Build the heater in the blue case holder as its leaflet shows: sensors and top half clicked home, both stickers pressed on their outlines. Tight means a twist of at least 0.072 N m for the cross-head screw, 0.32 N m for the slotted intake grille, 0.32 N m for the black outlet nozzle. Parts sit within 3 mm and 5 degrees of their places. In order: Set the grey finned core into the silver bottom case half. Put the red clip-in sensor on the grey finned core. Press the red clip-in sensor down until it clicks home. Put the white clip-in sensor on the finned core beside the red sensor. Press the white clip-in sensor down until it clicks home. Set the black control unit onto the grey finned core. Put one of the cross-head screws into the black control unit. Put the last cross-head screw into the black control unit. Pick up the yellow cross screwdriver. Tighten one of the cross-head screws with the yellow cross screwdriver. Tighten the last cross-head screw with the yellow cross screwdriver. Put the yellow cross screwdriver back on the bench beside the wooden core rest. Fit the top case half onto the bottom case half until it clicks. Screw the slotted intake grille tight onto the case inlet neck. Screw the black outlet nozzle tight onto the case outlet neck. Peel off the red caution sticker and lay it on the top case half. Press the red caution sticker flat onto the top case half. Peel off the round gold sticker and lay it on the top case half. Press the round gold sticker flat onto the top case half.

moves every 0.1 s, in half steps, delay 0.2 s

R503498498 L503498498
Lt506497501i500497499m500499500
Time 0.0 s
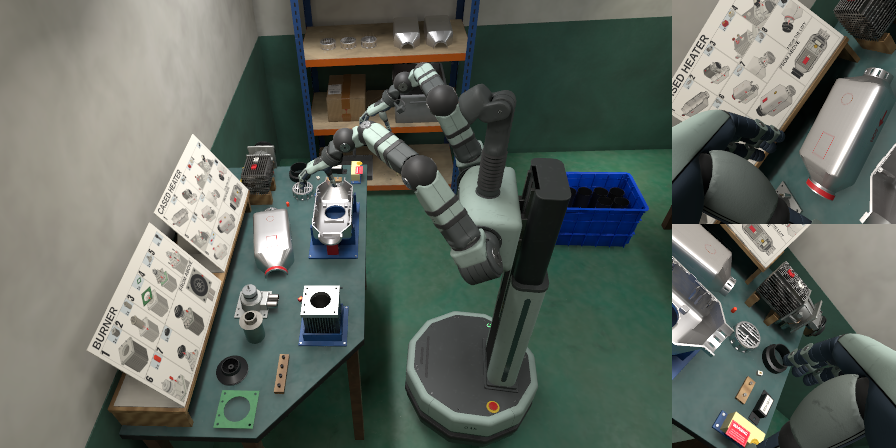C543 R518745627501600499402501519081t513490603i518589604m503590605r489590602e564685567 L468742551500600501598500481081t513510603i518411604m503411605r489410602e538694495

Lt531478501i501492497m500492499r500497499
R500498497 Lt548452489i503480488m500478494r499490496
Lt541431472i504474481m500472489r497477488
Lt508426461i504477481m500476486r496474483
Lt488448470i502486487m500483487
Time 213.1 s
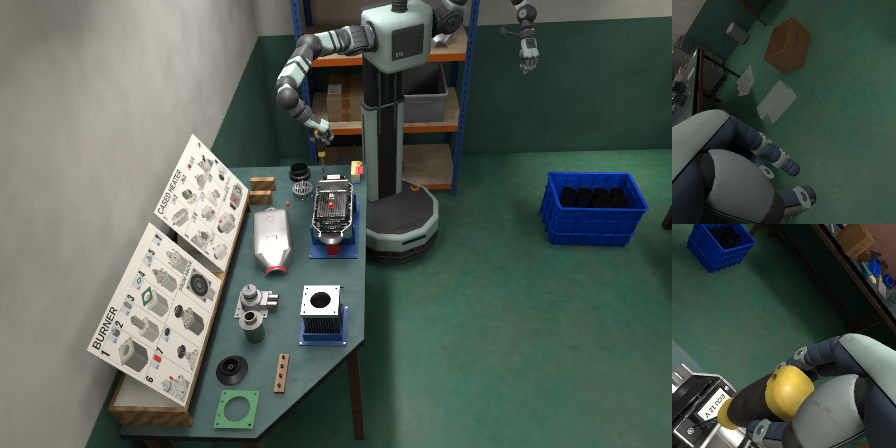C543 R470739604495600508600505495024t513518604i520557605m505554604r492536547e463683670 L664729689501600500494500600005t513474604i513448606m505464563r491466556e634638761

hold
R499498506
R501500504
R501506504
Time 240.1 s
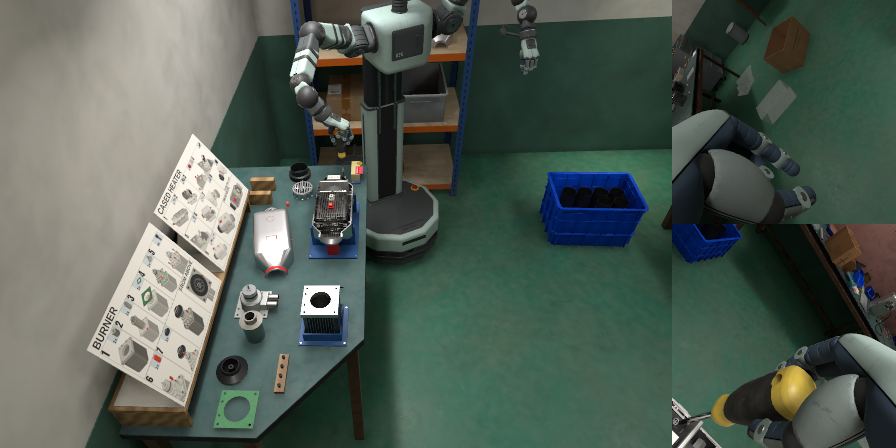C543 R487739603500600495600500496022t512520604i520558606m505552604r492536547e467672673 L664729689501600500494500600005t513474604i513448606m505464563r491466556e634638761

R501502502
R502502506
R501500507
hold
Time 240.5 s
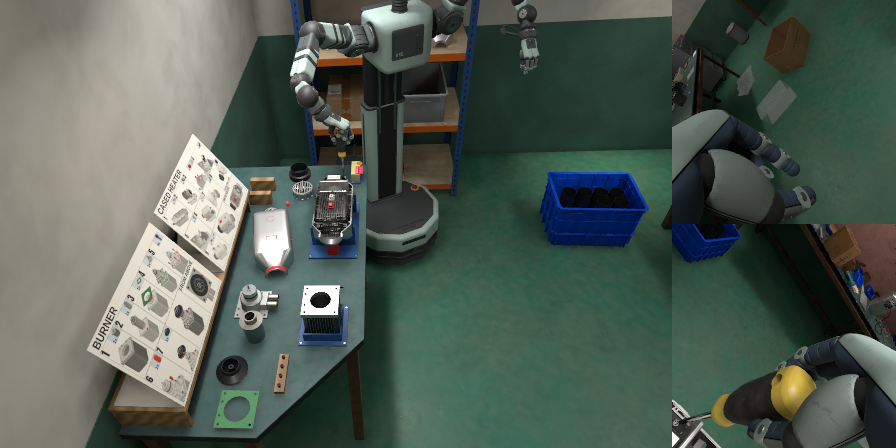C543 R487740603500600495600500495022t512520604i520558606m505552604r492536547e467672673 L664729689501600500494500600005t513474604i513448606m505464563r491466556e634638761

R499502506
R501506504
R501510502
R501510502500508500500
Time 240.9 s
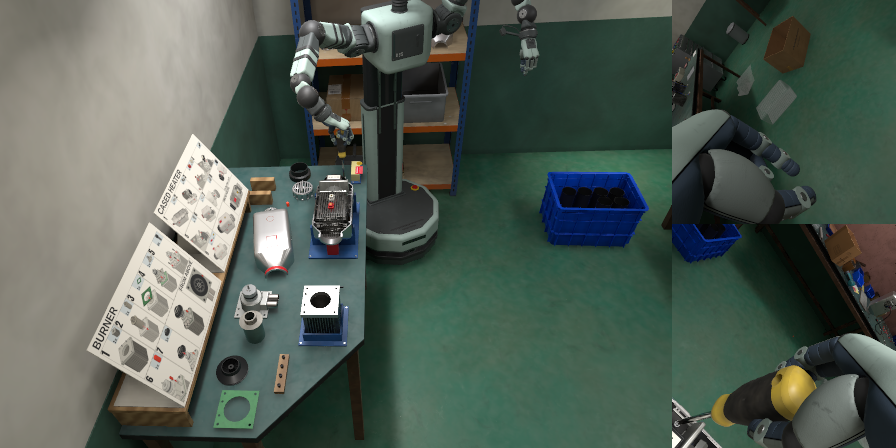C543 R487740604500600495600500495022t512520604i520558606m505552604r492536547e467672673 L664729689501600500494500600005t513474604i513448606m505464563r491466556e634638761

R501508504501548502500
R499508506503592500500
R497508505502614499500
R497506505500618500500e519434546
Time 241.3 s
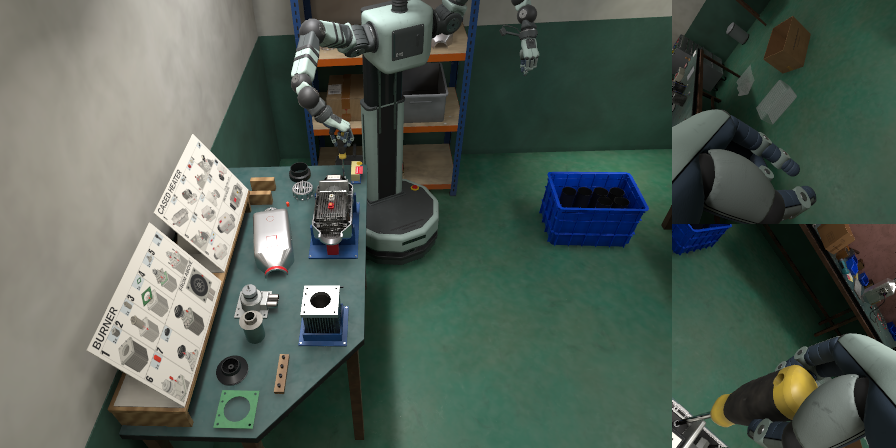C543 R488741603498600495596501472022t512520604i520558606m505552604r492536547e468664677 L664729689501600500494500600005t513474604i513448606m505464563r491466556e634638761

R497506505500618500500
R497506505500618500500
R497506505500618500500
R498506504500618500500
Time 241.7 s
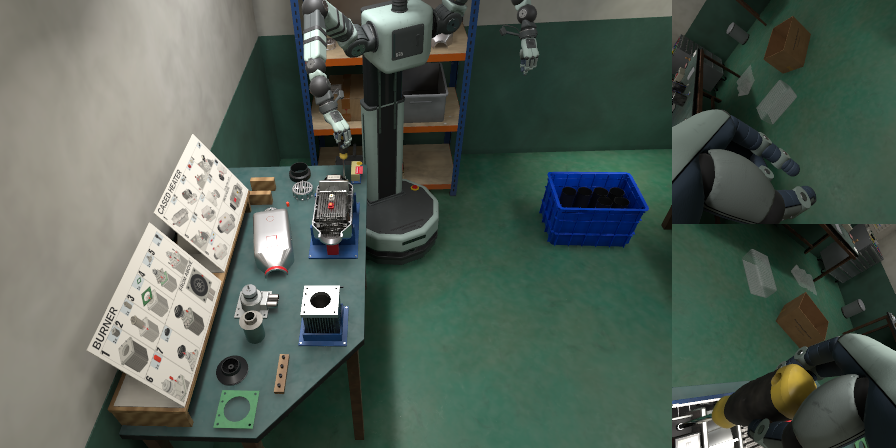C543 R487741604495600498540501409022t512520604i520558606m505552604r492536547e475651685 L664729689501600500494500600005t513474604i513448606m505464563r491466556e634638761

R501506504502618499500
R501506504502618499500
R500506503500618500500
R498506504500620500500
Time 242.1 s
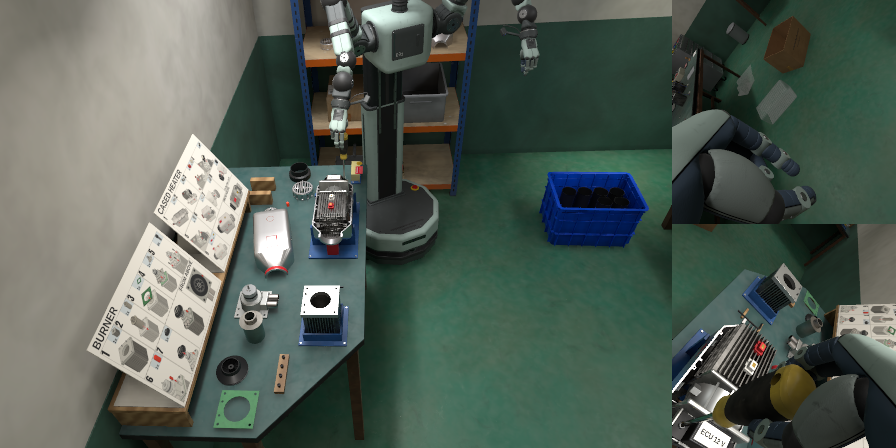C543 R487741604496600503456501410022t512520604i520558606m505552604r492536547e495649679 L665730689501600500494500600005t513474604i513448606m505464563r491466556e634638761

R499506506500620500500
R499506506502616499500
R501506504502602499500
R501506504502588499500
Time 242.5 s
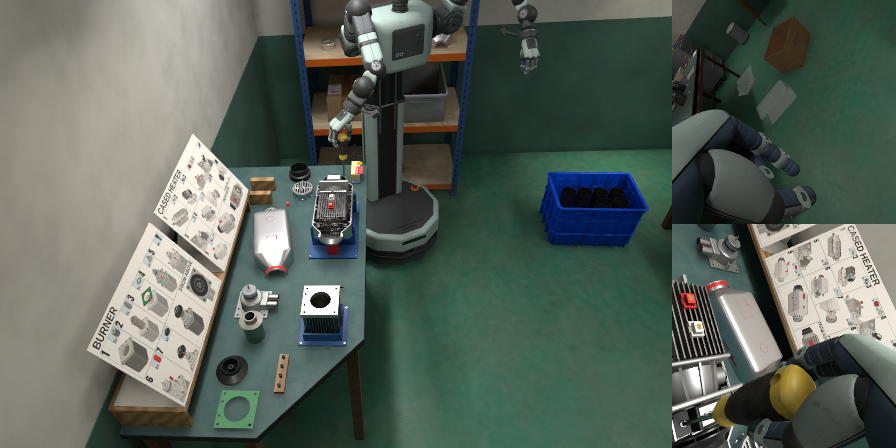C543 R487741605499600505403500476022t512520604i520558606m505552604r492536547e513663668 L665729689501600500494500600005t513474604i513448606m505464563r491466556e634638761

R504504502499574498500e547614463
R507494502499544498500
R502484503502510499500
R497484505500470500500e492450516
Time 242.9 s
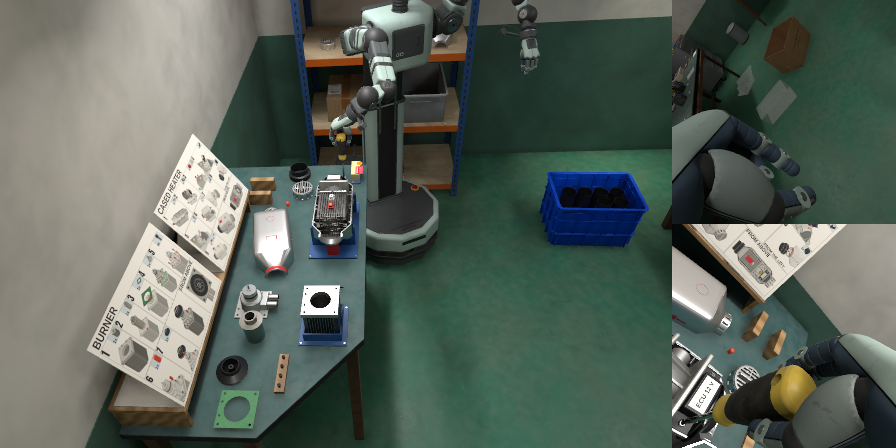C543 R488741604502600504407501536022t512520604i520558606m505552604r492536547e522682660 L665730689501600500494500600005t513474604i513448606m505464563r491466556e634638761

R495490507500436500500e469404532
R498494507500416500500e451394544
R498496504498400501500
R500498500498388501500
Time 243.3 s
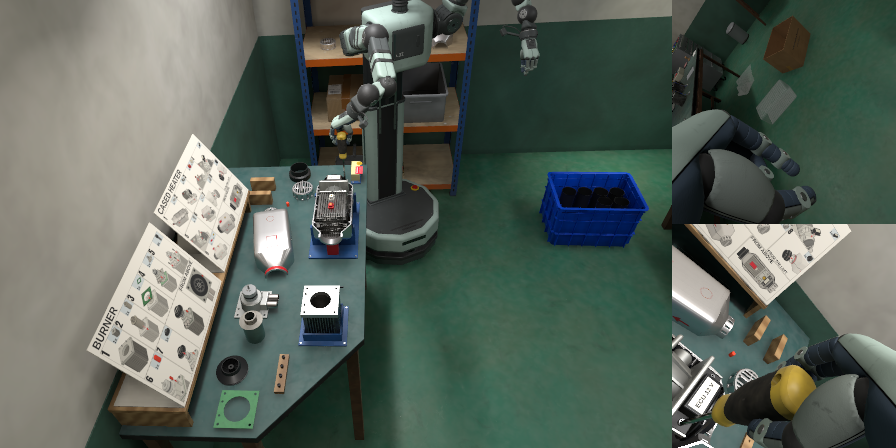C543 R487739605501600506400501507022t513520604i520558606m505552604r492536547e516665667 L665729689501600500494500600005t513474604i513448606m505464563r491466556e634638761

R500498500498384501500
R497500500500384500500
R496500501500384500500
R494500502500384500500
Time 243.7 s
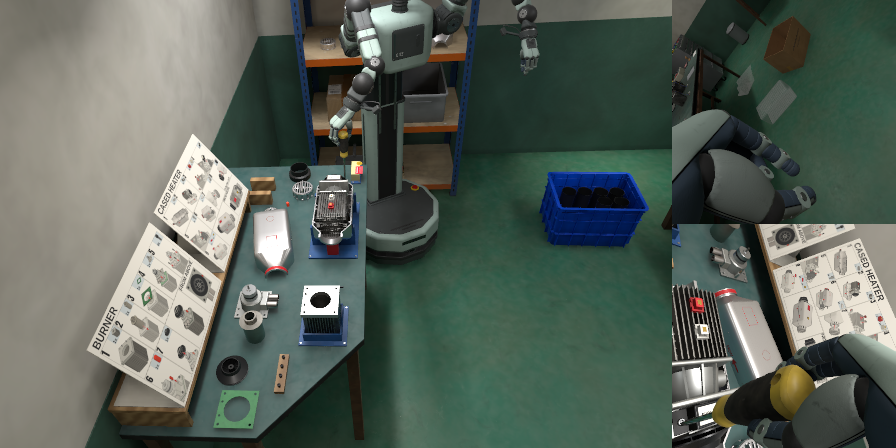C543 R488739605496600505427501431022t513520604i520558606m505552604r492536547e500649679 L665729689500600500494500600005t513474604i513448606m505464563r491466556e634638761

R493498501498384501500
R494498499498384501500
R494500499500384500500t501521494m501497499
R494500499500384500500
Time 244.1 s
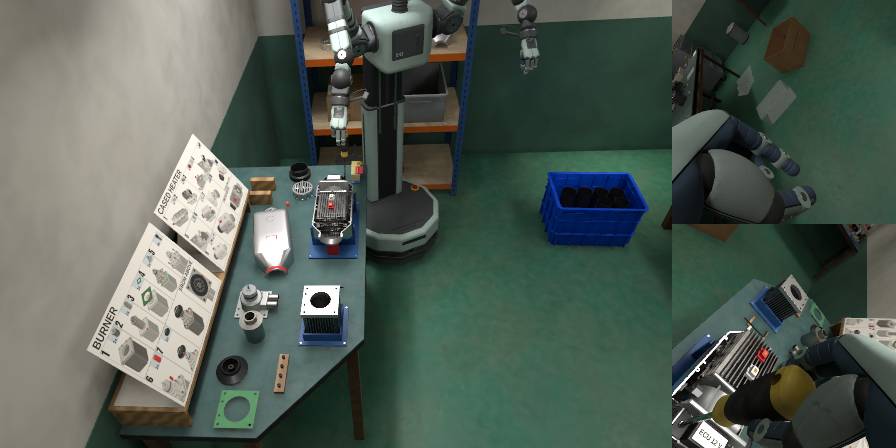C543 R488739604494600501506501400022t513520604i520558606m505552604r492536547e479648686 L664729689501600500494500600005t513474604i513448606m505464563r491466556e634638761

R496500498500382500500
R496502501501382502500
R497502502501382502500
R498500504500398500500
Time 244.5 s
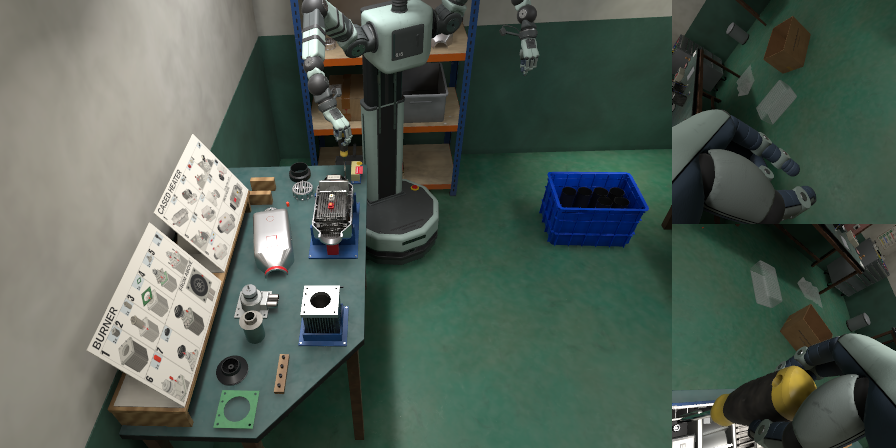C543 R488739603497600496580500441022t512520604i520558606m506552604r492536547e468660680 L664729689501600500494500600005t513474604i513448606m505464563r491466556e634638761

R497500505500442500500
R497498505
hold
hold
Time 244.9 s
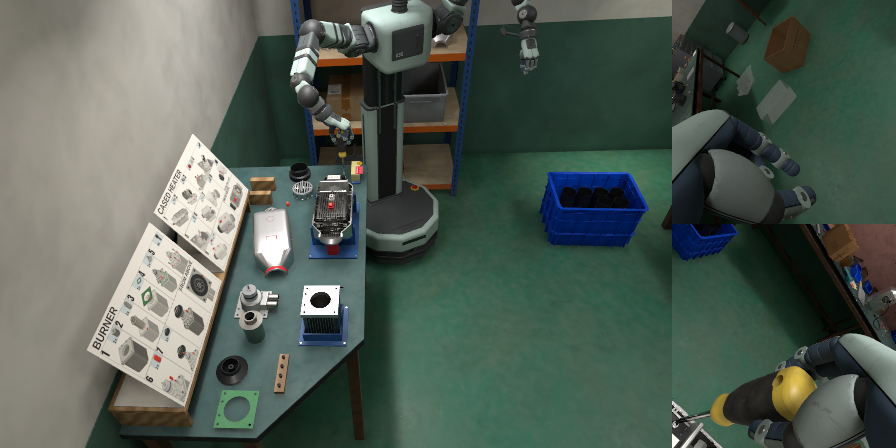C543 R487739603500600495600500496022t512520604i520558606m506552604r492536547e467672673 L664729689501600500494500600005t513474604i513448606m505464563r491466556e634638761

hold
R502502499
R501504494
hold
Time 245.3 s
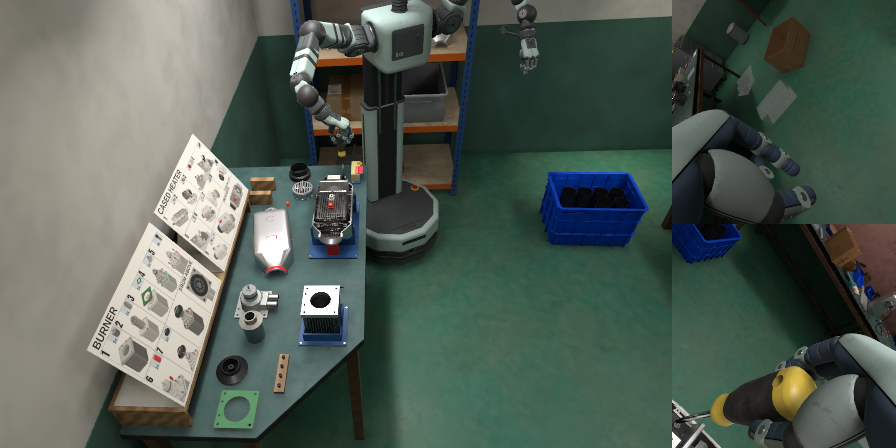C543 R487739604500600495600500495022t512520604i520558606m506552604r492536547e467672672 L664729689501600500494500600005t513474604i513448606m505464563r491466556e634638761

Rt503521494m500497499
R501500504498500501500
R501506504
R502510503
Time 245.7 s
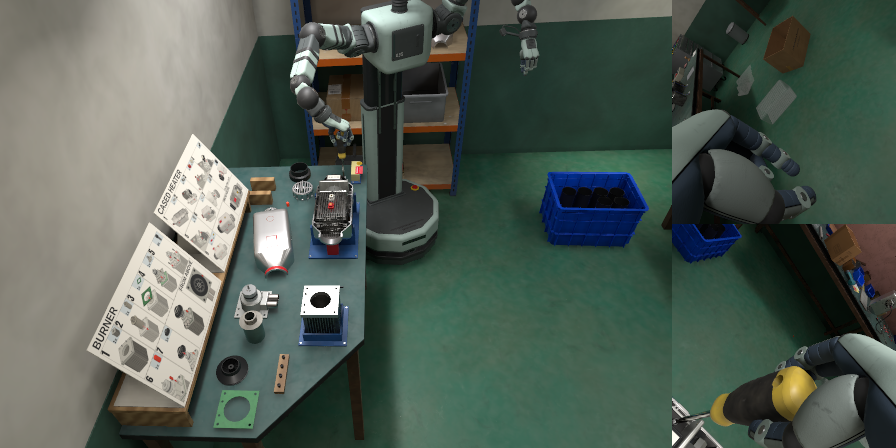C543 R487740602500600495600500495022t512520604i520558606m505552604r492536547e467673672 L664729689501600500494500600005t513474604i513448606m505464563r491466556e634638761

R502512503500508500500
R500512503502548499500
R495512504502592499500
R489510506502614499500e508422555
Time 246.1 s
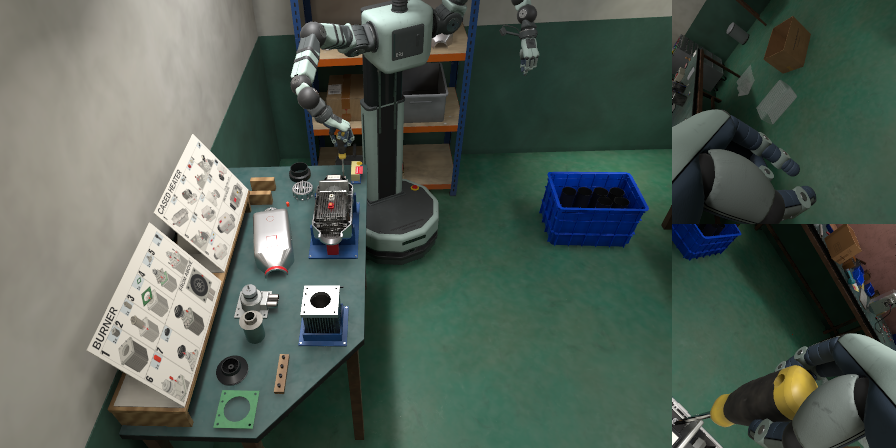C543 R488741602499600494599500489022t512520604i520558606m505552604r492536547e468669674 L665729689501600500494500600005t513474604i513448606m505464563r491466556e634638761

R489510509502620499500e516434549
R492510509503620500500e532446534
R493510508503618500500e552454515
R495512507502618499500
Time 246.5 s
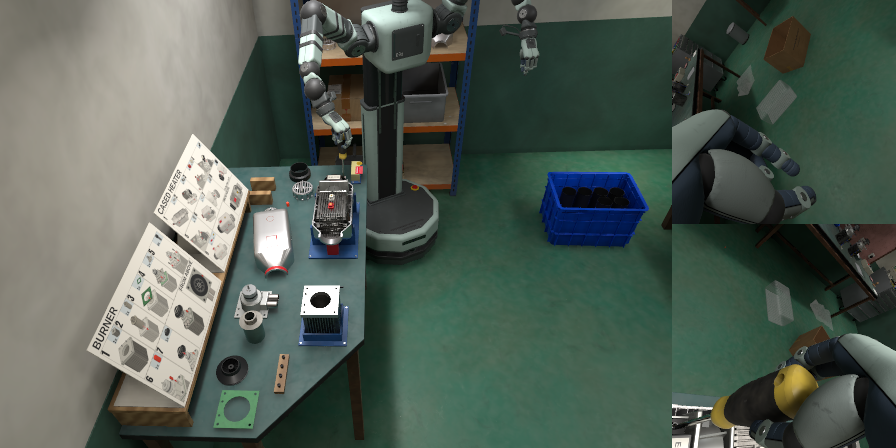C543 R487741603496600497559500419022t511520604i520558606m505552604r492536547e472654684 L664729690501600500494500600005t513474604i513448606m505464563r491466556e634638761

R496510508500618500500t505520494
R497510510500618500500
R499510508502618499500
R499510508502618499500
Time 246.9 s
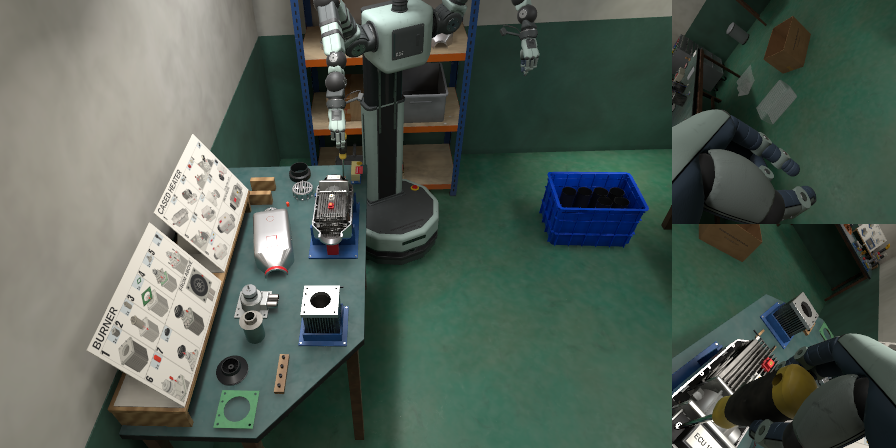C543 R486741604495600502476501403022t512520604i520558606m505552604r492536547e489648682 L665730689501600500494500600005t513474604i513448606m505464563r491466556e634638761

R501510507500618500500
R501510507500620500500
R502510506502618499500
R502510506502604499500
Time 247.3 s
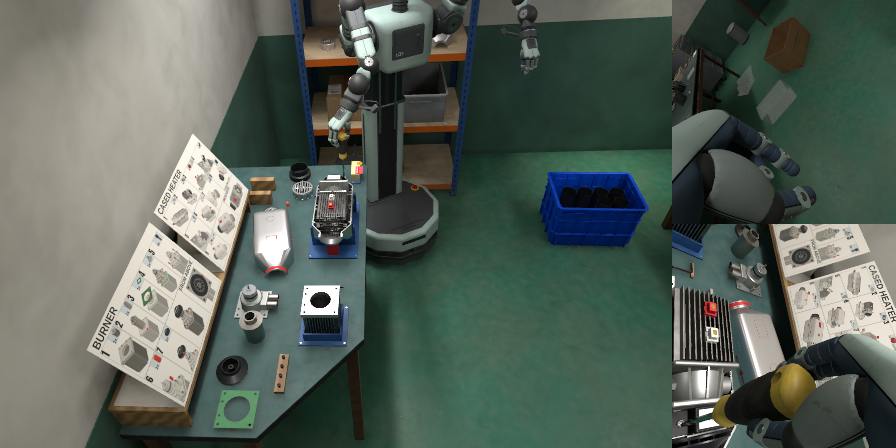C543 R487741605498600504411500455022t513520604i520558606m505552604r492536547e508657671 L665730689501600500494500600005t513474604i513448606m505464563r491466556e634638761

R502510506502590499500
R505508503502574499500e550616463
R506494501499542498500t502521494e532564482
R502484503500506500500
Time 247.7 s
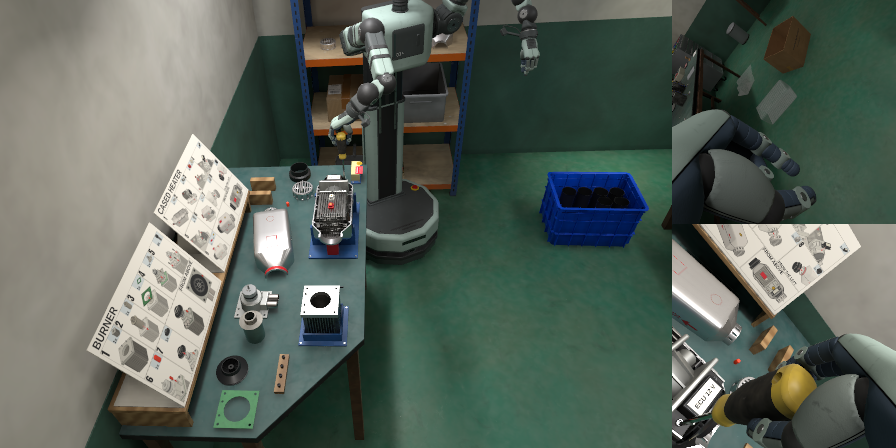C543 R487741606502600505404500527022t514520604i520558606m505552604r492536547e521679661 L665730689501600500494500600005t513474604i513448606m505464563r491466556e634638761

R495484507500466500500
R493492508500432500500e463404534
R494494505500410500500
R496496501500394500500
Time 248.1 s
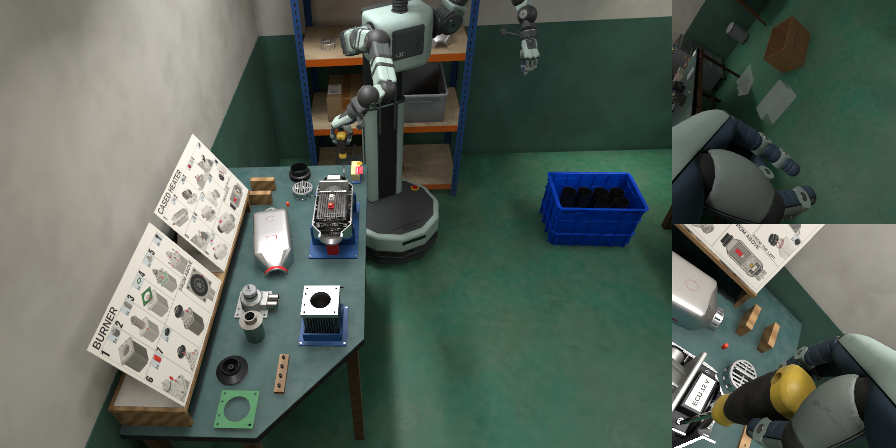C543 R487739605502600505402500521022t513520604i520558606m505552604r492536547e518669665 L665730689501600500494500600005t513474604i513448606m505464563r491466556e634638761

R496498498498386501500
R496500498498384501500t501521494
R495500497500384500500
R495500497500384500500
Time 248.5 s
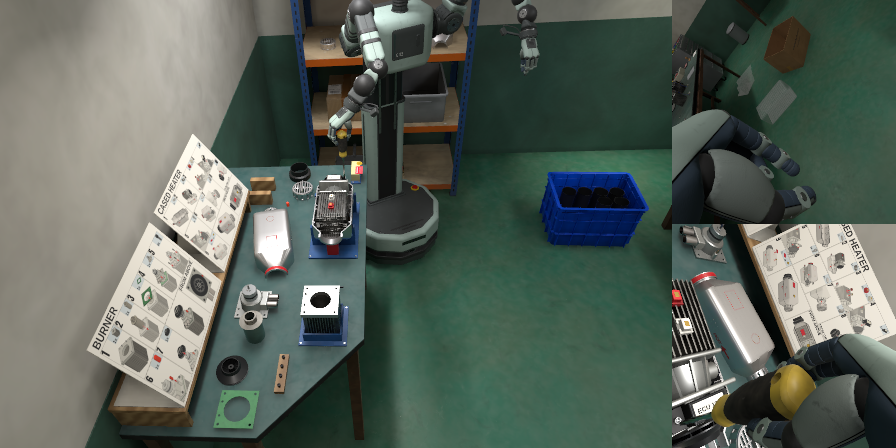C543 R487739605497600505417501445022t513520604i520558606m505552604r492536547e503651677 L665729689501600500494500600005t513474604i513448606m505464563r491466556e634638761

R493498498498384501500
R493498498498384501500
R495500497500384500500
R496500495500384500500
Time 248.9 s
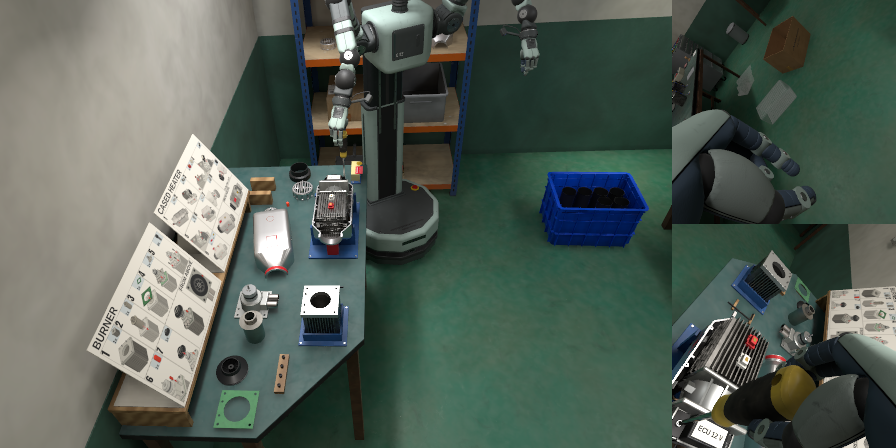C543 R487739604494600502489501401022t512520604i520558606m505552604r492536547e482648685 L664729689500600500494500600005t513474604i513448606m505464563r491466556e634638761

R499500496500384500500
R500500497500382500500
R500500500500382500500
R501500502500384503500
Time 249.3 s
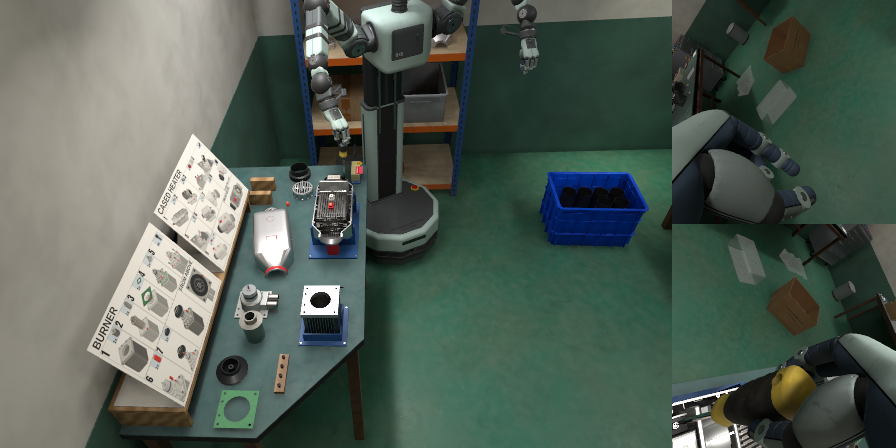C543 R487739603496600497568500427022t512520604i520558606m505552604r492536547e469658682 L664729689501600500494500600005t513474604i513448606m505464563r491466556e634638761

R498500504500406503500
R497500505501452502500
hold
R501496507500500500500
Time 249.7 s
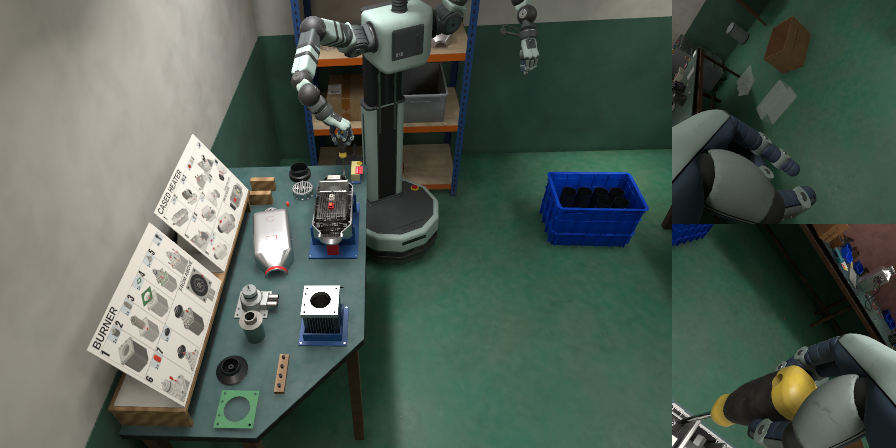C543 R488739602499600495600501493022t512520604i520558606m505552604r492536547e467672672 L664729689501600500494500600005t513474604i513448606m505464563r491466556e634638761

hold
R501500504
R501502504
R502502506
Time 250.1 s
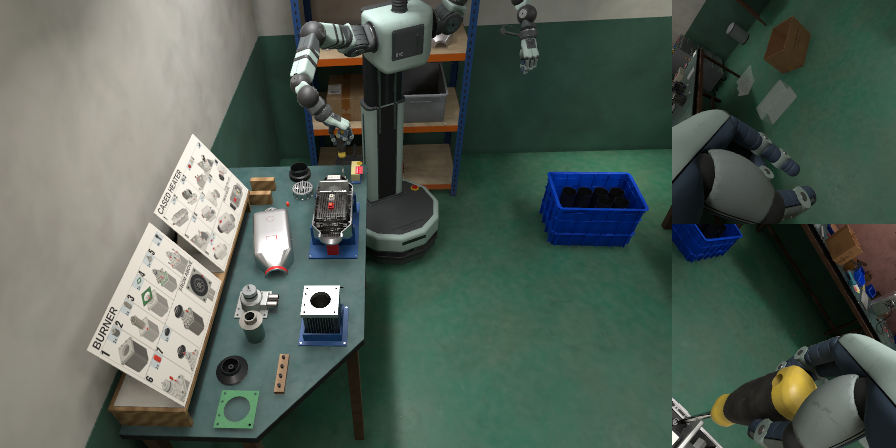C543 R487739603499600495600501495022t512520604i520558606m505552604r492536547e467672672 L664729689501600500494500600005t513474604i513448606m505464563r491466556e634638761

hold
R502500506
R501504504
R501508504
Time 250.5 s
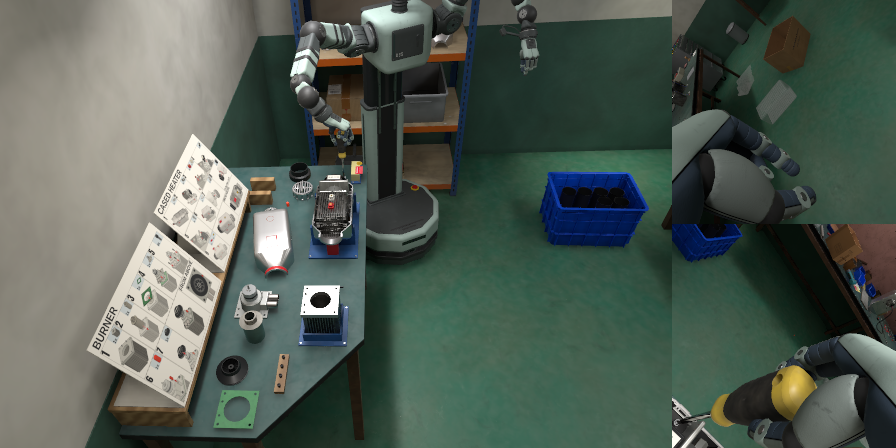C543 R488740603499600495600501495022t512520604i520558606m505552604r492536547e467672672 L664729689501600500494500600005t513474604i513448606m505464563r491466556e634638761

R500510503
R501508502500522500500
R500508503502568499500
R498508504502602499500e506426549
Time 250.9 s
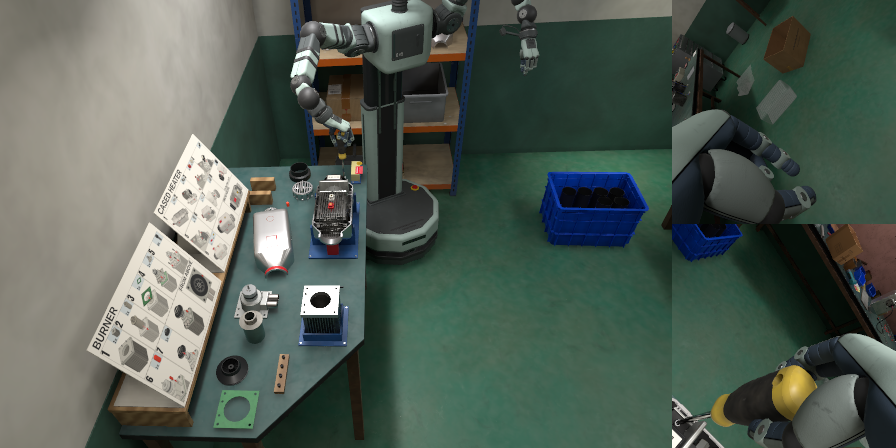C543 R488741603499600494600501493022t512520604i520558606m505552604r492536547e468671673 L664729689501600500494500600005t513474604i513448606m505464563r491466556e634638761

R494508505500616500500
R494506505500618500500
R494506505500618500500
R495506504502618499500
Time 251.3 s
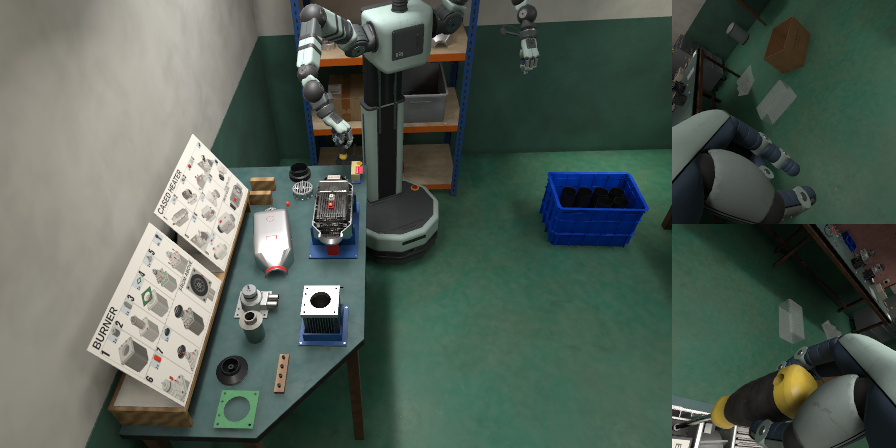C543 R488741603496600497569500428022t511520604i520558606m505552604r492536547e471656683 L664729690501600500494500600005t513474604i513448606m505464563r491466556e634638761

R495506504502618499500
R497506505500618500500
R498506507500618500500
R499506506500620500500t504520495
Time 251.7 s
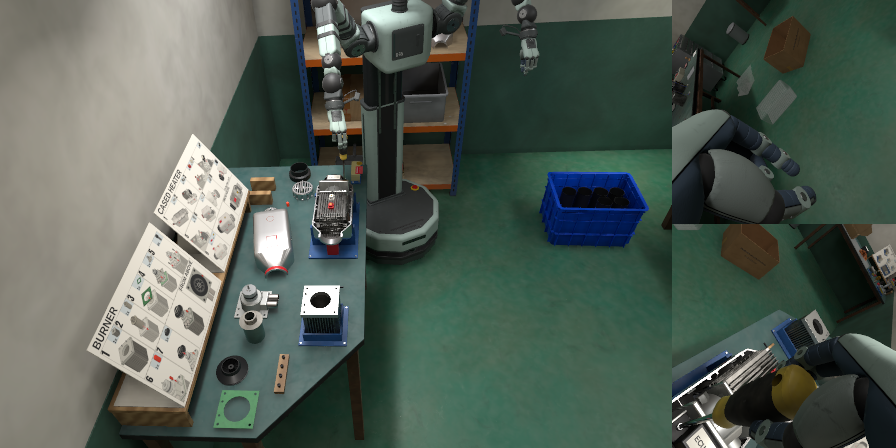C543 R487742604496600501490501401022t511520604i520558606m505552604r492536547e487649682 L665729689501600500494500600005t513474604i513448606m505464563r491466556e634638761

R499506506500620500500
R499504506500618500500
R499504506502618499500
R499506506502612499500
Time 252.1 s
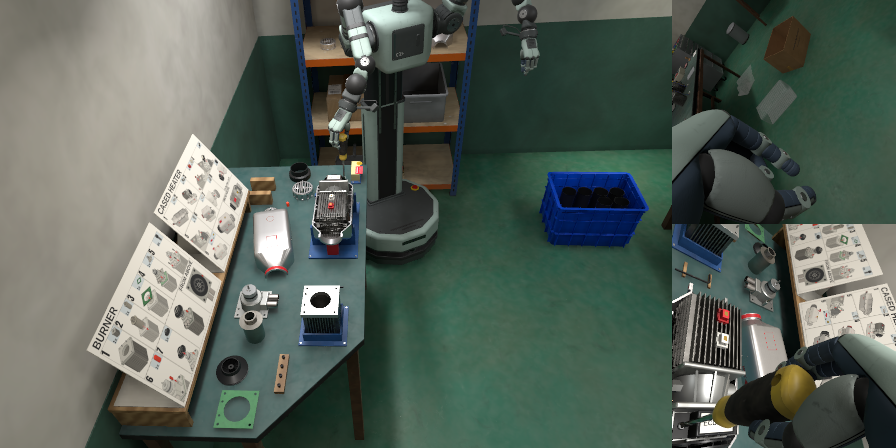C543 R487742604498600504417500444022t512520604i520558606m505552604r492536547e507656673 L665730689501600500494500600005t513474604i513448606m505464563r491466556e634638761

R501506504500598500500
R502506506500586500500
R505500503502562499500e540596471
R507488502500530497500
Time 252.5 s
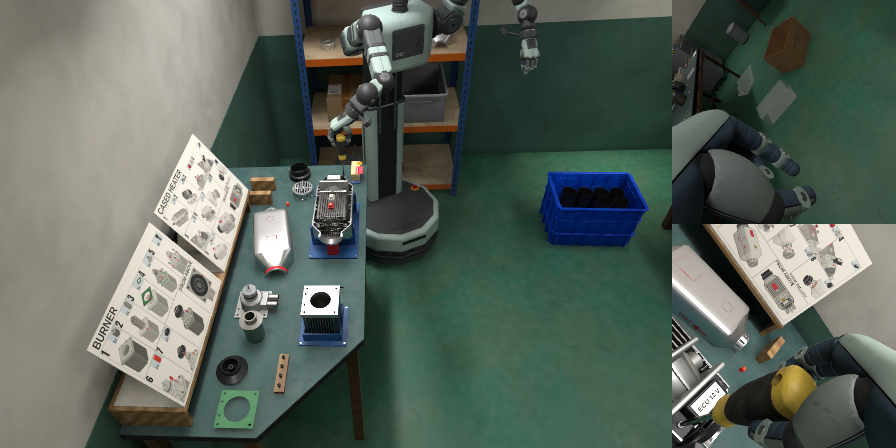C543 R487742605501600505402500519022t512520604i520558606m505552604r492536547e520677662 L665729689501600500494500600005t513474604i513448606m505464563r491466556e634638761

R498482504500490500500
R494486505498448501500
R495492507500422500500e460400539
R498494504500404500500e449396551
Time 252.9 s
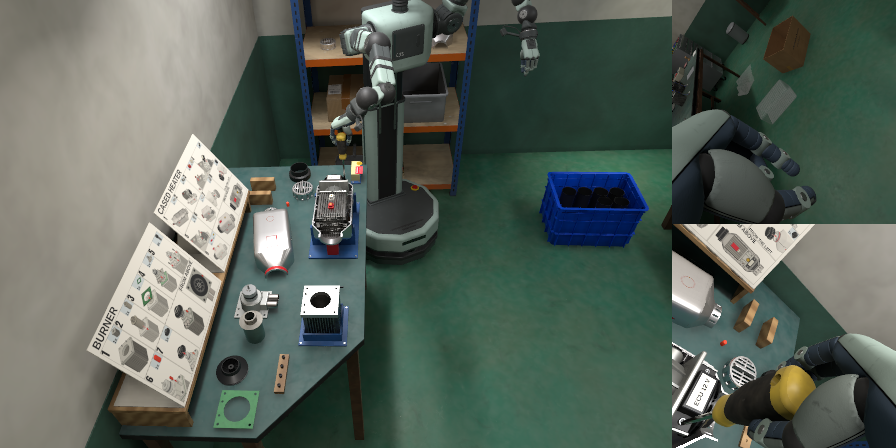C543 R487740604502600505404500529023t512520604i520558606m505552604r492536547e520674663 L665730689501600500494500600005t513474604i513448606m505464563r491466556e634638761

R498498501498392501500
R500498497498386501500
R498500497500384500500
R496500498500384500500
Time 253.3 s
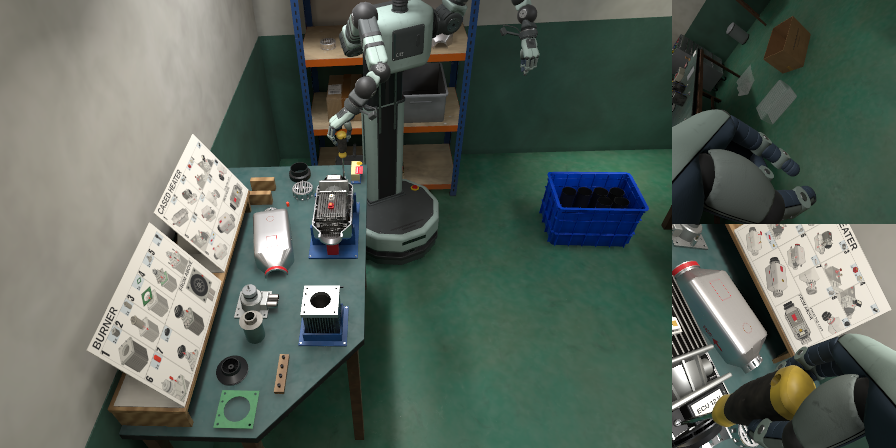C543 R487739605498600506410501456023t512520604i520558606m505552604r492536547e507653675 L665729689501600500494500600005t513474604i513448606m505464563r491466556e634638761

R497500500498384501500
R497498500498384501500
R496498501500384500500
R496500498500384500500
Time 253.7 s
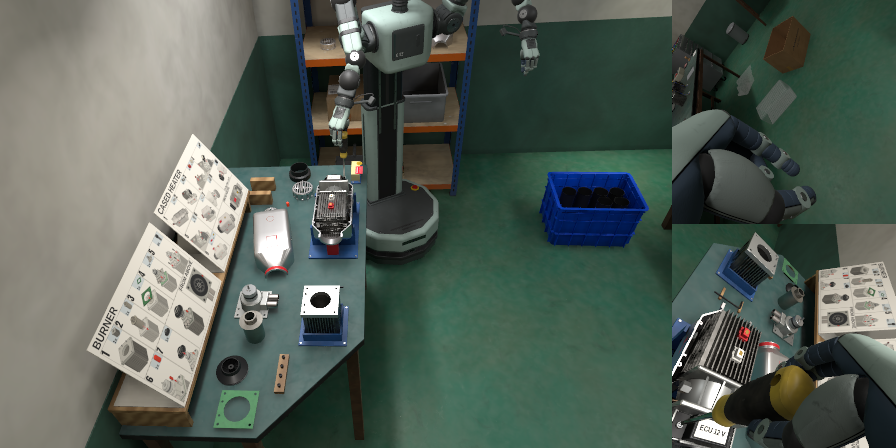C543 R487739604495600502476501403023t512520605i520558606m505552604r492536547e487647684 L665729689500600500494500600005t513474604i513448606m505464563r491466556e634638761

R496500498500382500500
R497500500500382500500
R498502501500384500500
R498502504501384502500
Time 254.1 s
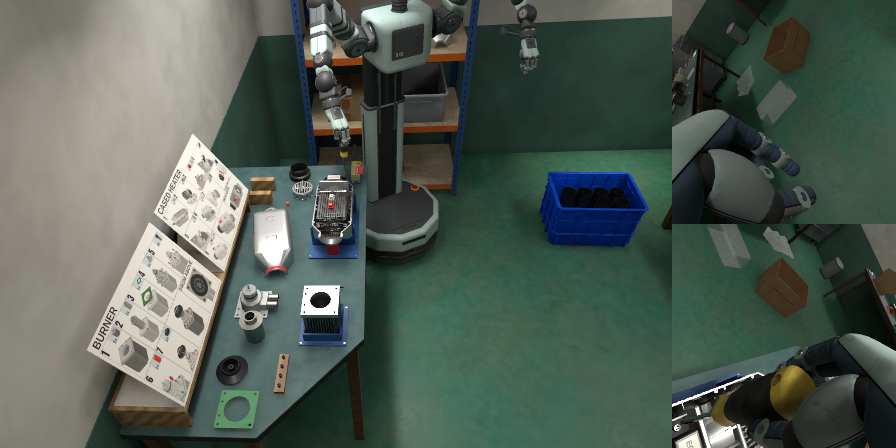C543 R488739603496600497559501419023t512520605i520558606m505552604r492536547e471655683 L664729689501600500494500600005t513474604i513448606m505464563r491466556e634638761

R499500506500386503500
R497500505498422501500
R495500504500470500500
hold
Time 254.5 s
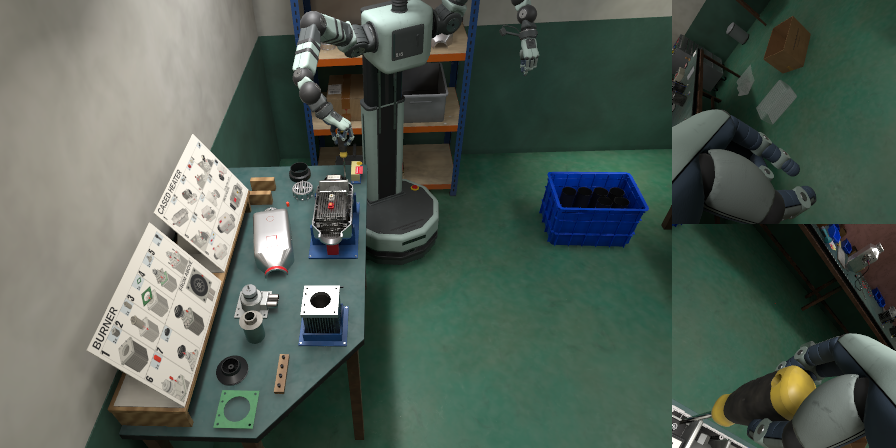C543 R488739603499600494599501489023t512520605i520558606m505552604r492536547e468671673 L664729689501600500494500600005t513474604i513448606m505464563r491466556e634638761

R501496507
hold
hold
R500500503
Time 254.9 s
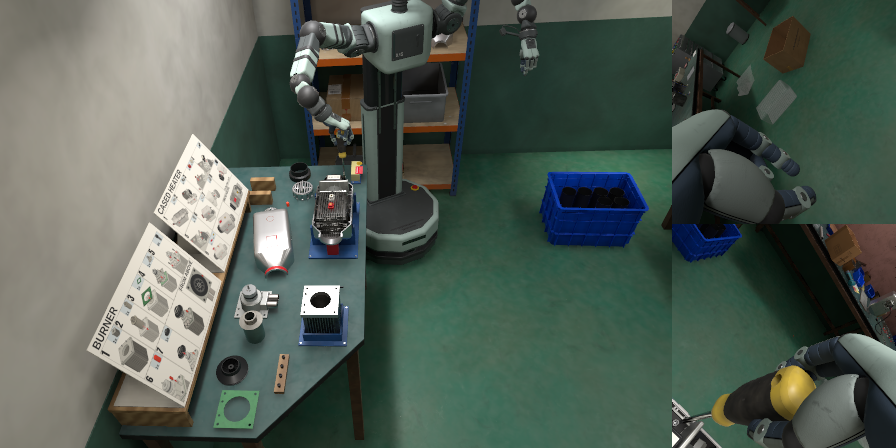C543 R488739603499600494600500495023t512520605i520558606m505552604r492536547e467672672 L664729689501600500494500600005t513474604i513448606m505464563r491466556e634638761

R497502505
hold
R499498506
R501502504
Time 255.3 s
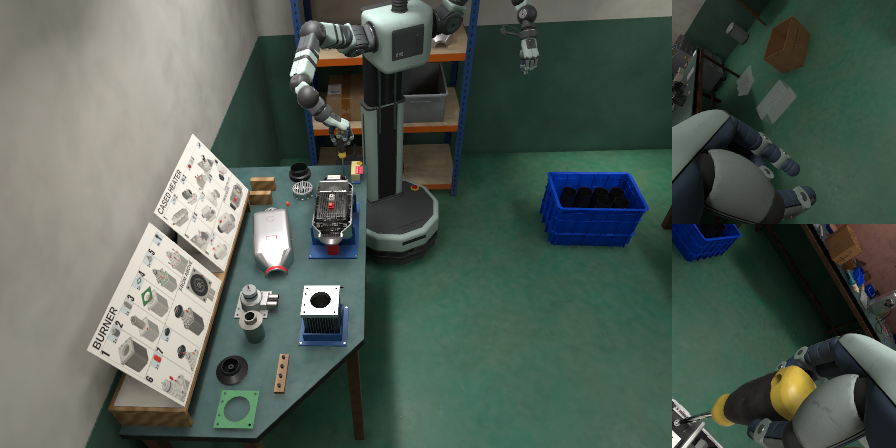C543 R487740603499600495600500495023t512520605i520558606m505552604r492536547e467672672 L664729689501600500494500600005t513474604i513448606m505464563r491466556e634638761

R501506504
R501510504
R502510503500508500500
R502508503500548500500
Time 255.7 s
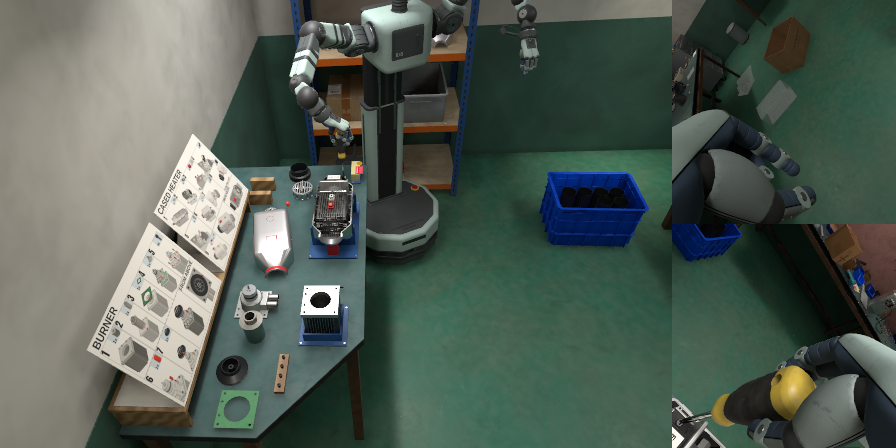C543 R487741604499600495600500495023t512520605i520558606m505552604r492536547e467672672 L664729689501600500494500600005t513474604i513448606m505464563r491466556e634638761

R500508503502592499500
R497508505502614499500e514424550
R497506505503618500500e523434545
R497506505503618500500
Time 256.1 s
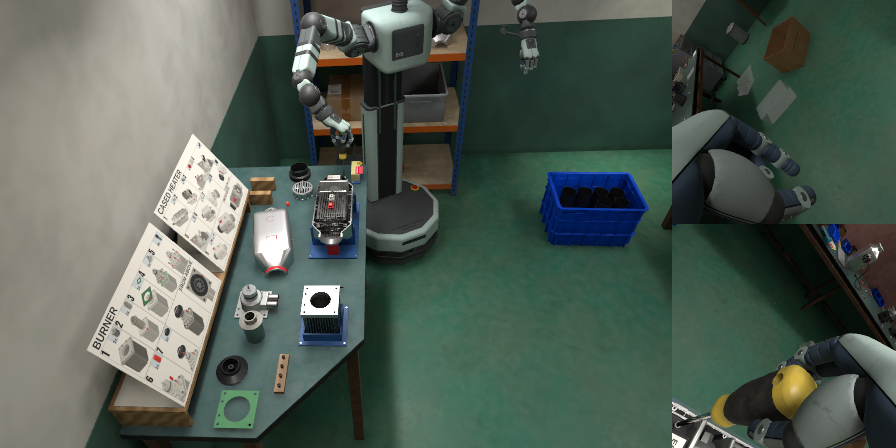C543 R488741603498600495588500452022t512520604i520558606m505552604r492536547e469660680 L664729689501600500494500600005t513474604i513448606m505464563r491466556e634638761

R497506502500618500500
R498506504500618500500
R498506504500618500500t504521494
R500506503500618500500
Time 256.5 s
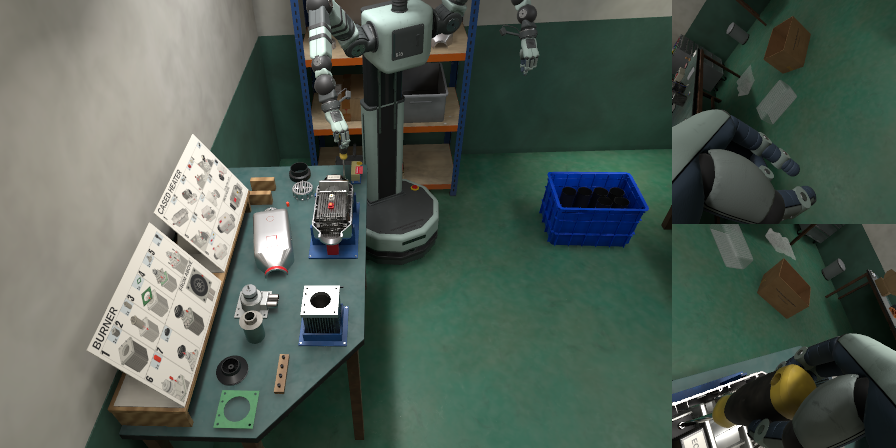C543 R487742604495600500519501402022t512520604i520558606m505552604r492536547e481649684 L664729689501600500494500600005t513474604i513448606m505464563r491466556e634638761

R500506503500618500500
R500506503500618500500
R500506503500618500500
R500506503500620500500
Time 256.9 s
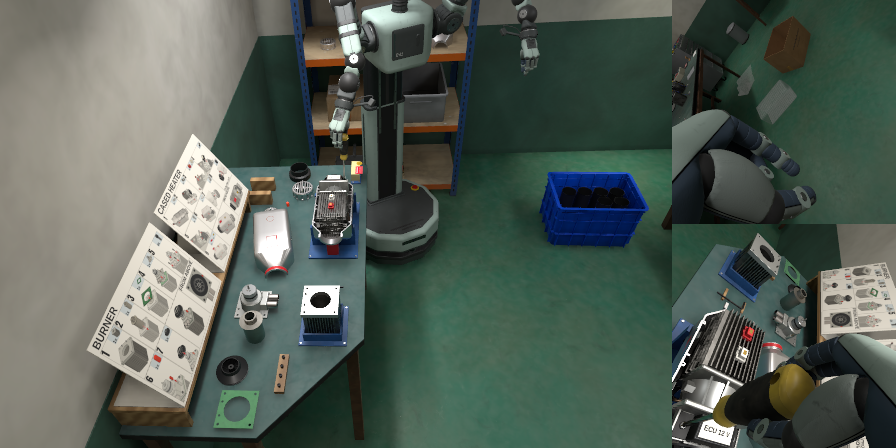C543 R487742604497600504438501422022t513520605i520558606m505552604r492536547e502651677 L665730689501600500494500600005t513474604i513448606m505464563r491466556e634638761

R498506504502616499500
R498506504502604499500
R500506503500590500500
R502504503500574500500e543612464
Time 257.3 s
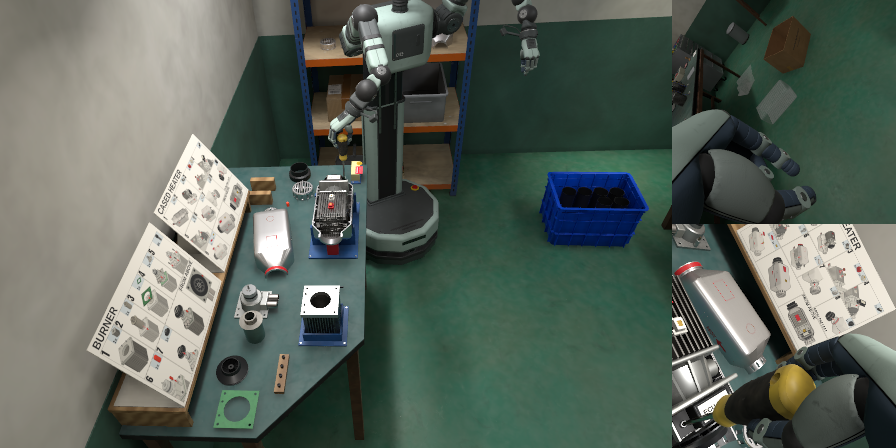C543 R487742604500600506400501496022t513520605i520558606m505552604r492536547e517669665 L665730689501600500494500600005t513474604i513448606m505464563r491466556e634638761

R505492503499544498500
R504484505500508500500
R497484505500462500500e492442519
R495490507500428500500e469398538
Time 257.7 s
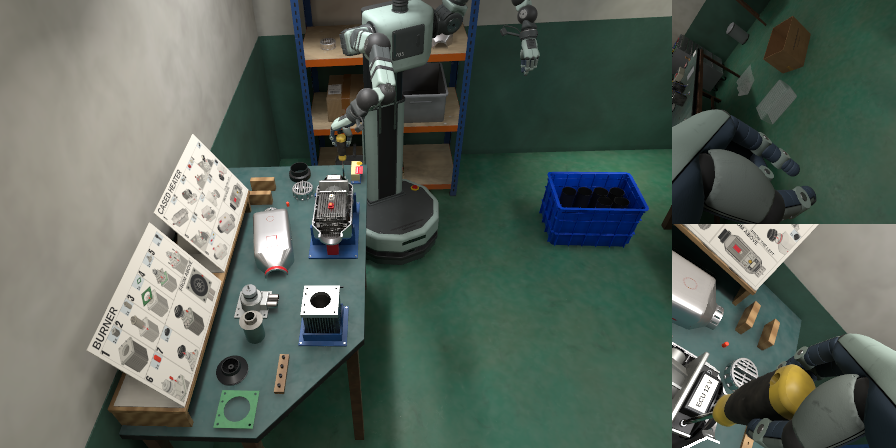C543 R488741604502600505408500538023t513520605i520558606m505552604r492536547e522681661 L665730689501600500494500600005t513474604i513448606m505464563r491466556e634638761

R498494507500406500500
R501496504498392501500
R500498500498386501500t502521494
R499500498500384500500
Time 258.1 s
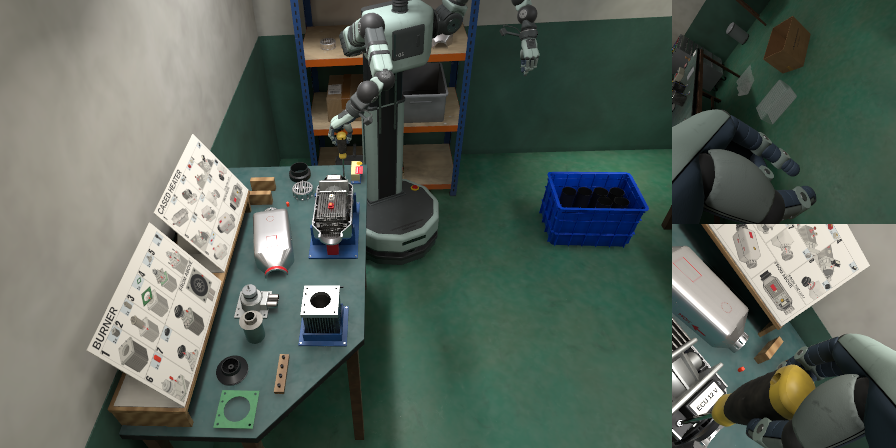C543 R487739605500600506402501482023t513520605i520558606m505552604r492536547e512658671 L665729689500600500494500600005t513474604i513448606m505464563r491466556e634638761

R497500500500384500500
R497500502498384501500
R494498502498384501500
R494498502500386500500
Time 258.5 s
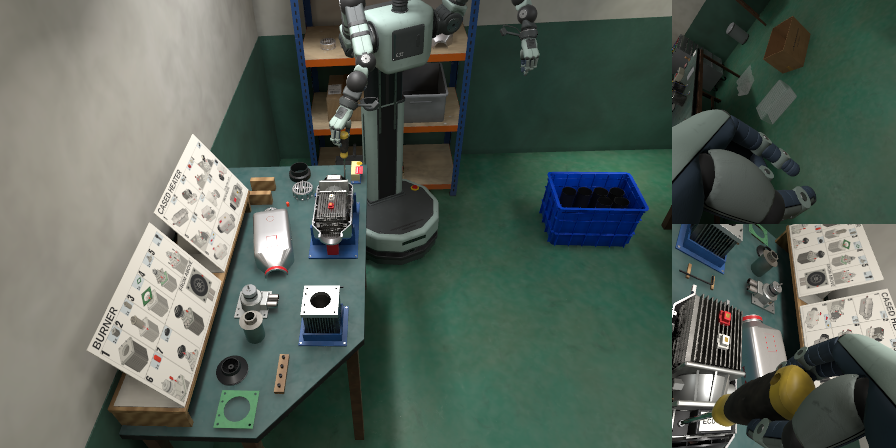C543 R488739604496600504450501413023t513520605i520558606m505552604r492536547e495647682 L665729689500600500494500600005t513474604i513448606m505464563r491466556e634638761

R493500501500384500500
R494500499500384500500
R494500499500384500500
R496500501500382500500
